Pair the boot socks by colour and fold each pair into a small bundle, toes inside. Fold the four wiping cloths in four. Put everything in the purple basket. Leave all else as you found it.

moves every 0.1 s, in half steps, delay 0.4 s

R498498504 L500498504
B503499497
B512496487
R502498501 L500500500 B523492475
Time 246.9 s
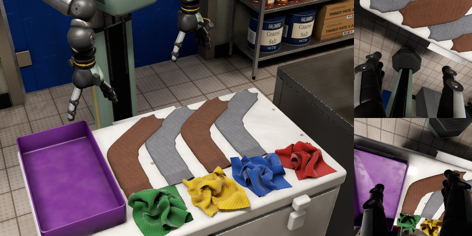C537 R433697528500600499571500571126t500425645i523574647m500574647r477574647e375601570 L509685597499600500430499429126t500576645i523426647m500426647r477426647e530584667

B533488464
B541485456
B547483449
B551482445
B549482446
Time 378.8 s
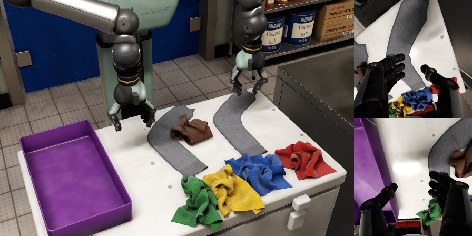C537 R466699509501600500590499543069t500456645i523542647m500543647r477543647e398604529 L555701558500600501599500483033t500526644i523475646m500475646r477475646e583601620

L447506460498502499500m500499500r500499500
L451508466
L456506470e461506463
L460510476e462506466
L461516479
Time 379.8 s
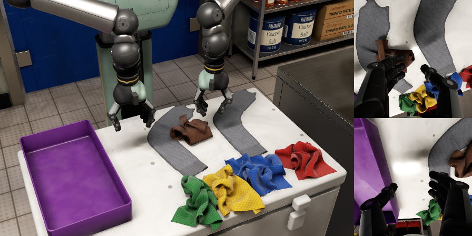C537 R466698509501600500590499543069t500456645i523542647m500543647r477543647e397604529 L526706536500600500598500482033t500526645i523476646m500476647r477476647e561604595

L499520502
L499518502
L499518502
L499514502
L500512504500502500500
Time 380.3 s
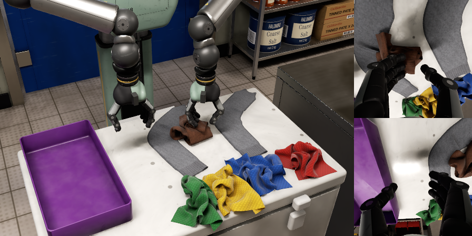C537 R466699509501600500590499543069t500456645i523542647m500543647r477543647e397604529 L520713533500600500598500482033t500526645i523476646m500476647r477476647e557610589

L500508504
L500504504
hold
hold
hold
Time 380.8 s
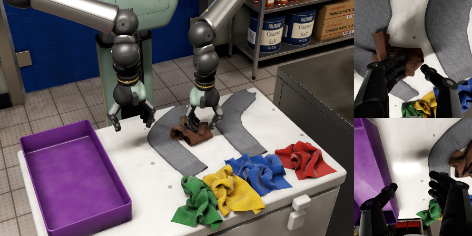C537 R466699509501600500590499543069t500456645i523542647m500543647r477543647e397604529 L520718533500600500598500481033t500526645i523476646m500476647r477476647e557613588

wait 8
Lr500500499
Lm500500499
hold
hold
hold
Lm500500501r500500501
hold
hold
hold
Lt500499500i500501500m500501500r500501500
Lt500496500i500505500m500505500r500505500
L499500502
Lt500496500i500505500m500505500r500505500
L501500503t500496500i500505500m500505500r500505500
Lt500496500i500505500m500505500r500505500
Lt500496500i500505500m500505500r500505500
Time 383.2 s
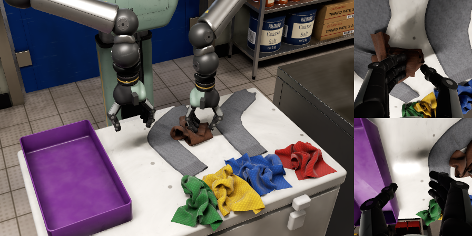C537 R466699509501600500590499543069t500456645i523542647m500543647r477543647e397604529 L520719533500600500598500481028t500524645i523478646m500479647r477478647e557613588

Lt500496500i500505500m500505500r500505500
Lt500496500i500505500m500505500r500505500
Lt500496500i500505500m500505500r500505500
Lt500496500i500505500m500505500r500505500
Lt500496500i500505500m500505500r500505500
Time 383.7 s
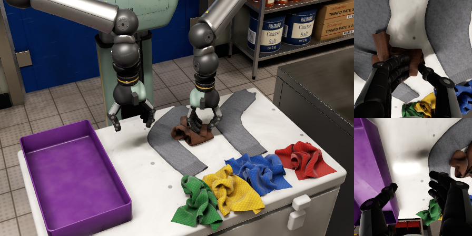C537 R466699509501600500590499543069t500456645i523542647m500543647r477543647e397604529 L520719533500600500598500481016t500519645i523485647m500485647r477485647e557613588

Lt500496500i500505500m500505500r500505500
Lt500496500i500505500m500505500r500505500
Lt500496500i500505500m500505500r500505500
Lt500496500i500505500m500506500r500506500
Lt500495500i500505500
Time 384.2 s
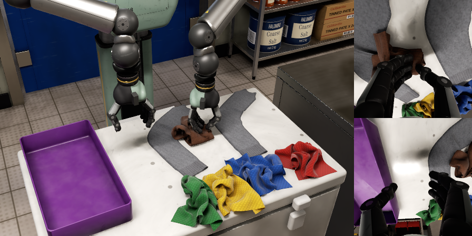C537 R466699509501600500590499543069t500456645i523542647m500543647r477543647e397604529 L520719533500600500598500481004t500514645i523492647m500492647r477492647e557613588

Lt500495500
Lt500494500
Lt500493499
Lt500493499
Lt500495497i500501499m500506497r500501499
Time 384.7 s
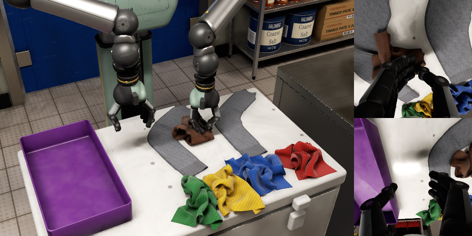C537 R466699509501600500590499543069t500456645i523542647m500543647r477543647e397604529 L520719533500600500598500481000t500510646i523500647m500496648r477500647e557613588

Lt500491495i500503498m500509496r500503498
Lt500487493i500505497m500511495r500505497
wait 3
L499500502
hold
L501502503
hold
hold
L499500502
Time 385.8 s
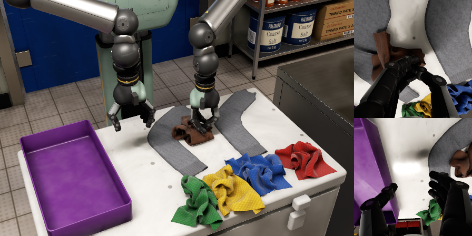C537 R466699509501600500590499543069t500456645i523542647m500543647r477543647e397604529 L520719533500600500598500481000t500506645i523505644m500494649r477505644e557613588

hold
hold
L501500503
hold
hold
L501500503
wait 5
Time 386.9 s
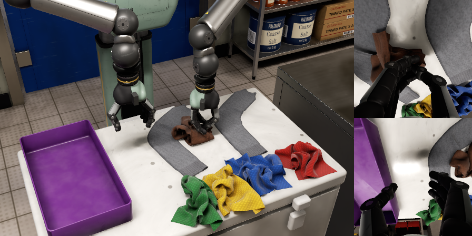C537 R466699509501600500590499543069t500456645i523542647m500543647r477543647e397604529 L520720533500600500598500481000t500506645i523505644m500494649r477505644e557614588

L501492503
L501486503
L502484501
L503484499
L504482500500498500500
L505480498500494500500
L507480492500492500500
L507480488500492500500
